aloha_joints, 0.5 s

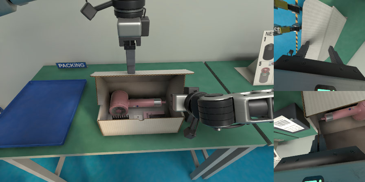R joints 84 56 -108 137 -161 78 98, 437 -187 159, 77 -2 -64, 4 100 1, 3. L joints 108 10 -88 80 106 -97 -20, 445 -11 316, 2 0 -100, 100 -2 2, 65. Torso joints 433. Base. Head -4 44. Camera 121 -6 510, 72 -5 -69, -7 -100 0
[1.887, 0.171, -1.543, 1.390, 1.844, -1.693, -0.350, 0.59, 1.473, 0.979, -1.889, 2.399, -2.802, 1.368, 1.713, 0.02, 0.433, 0.000, 0.000, 0.000, -0.069, 0.767]

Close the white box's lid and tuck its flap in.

[1.825, 0.188, -1.575, 1.454, 1.787, -1.630, -0.313, 0.59, 1.481, 0.977, -1.883, 2.395, -2.778, 1.366, 1.705, 0.04, 0.433, 0.000, 0.000, 0.000, -0.068, 0.768]
